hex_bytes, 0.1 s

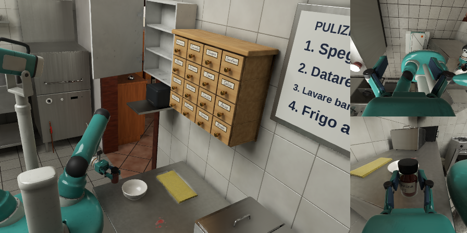R -268 975 1296, 80 1 -60, -60 0 -80, 46. L -950 620 1255, 0 100 0, 84 0 54, 96. Camera 1943, 3 41 91, 100 -8 0

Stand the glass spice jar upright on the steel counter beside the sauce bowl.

7C38028038008008009DC800800800800800800000
